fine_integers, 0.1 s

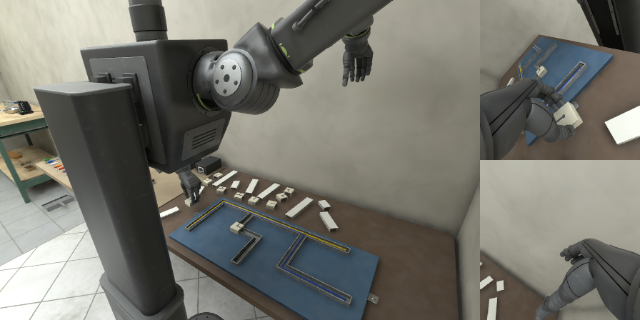R 497 -276 478, 0 0 -100, 100 0 0, 81, tips 13 -10 103, 18 89 104, 3 90 105, -11 90 102, -24 88 86. L 243 204 43, 0 0 -100, 14 99 0, 31, tips 13 -17 104, 20 -60 105, 5 -60 105, -8 -33 49, -18 -33 45. Base. Camera -282 -465 580, 72 56 -42, 60 -80 -5
49664,-27599,47767,-22210,-22201,26,8060,1252,-1036,10329,1775,8899,10427,330,8962,10528,-1055,8990,10218,-2368,8784,8576,24301,20355,4326,-2200,-31313,-63,3063,1297,-1698,10440,1994,-6027,10517,496,-6016,10494,-791,-3324,4927,-1763,-3303,4468,0,0,0

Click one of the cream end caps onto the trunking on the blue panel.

49697,-27635,47744,-22207,-22200,25,8060,1252,-1034,10330,1776,8898,10428,330,8961,10529,-1056,8989,10218,-2368,8783,8577,21910,14439,5207,-1807,-31335,-44,1579,1397,-3998,9840,1883,-4942,10271,451,-4908,10107,-797,-3383,4822,-1763,-3404,4384,-6,3,0
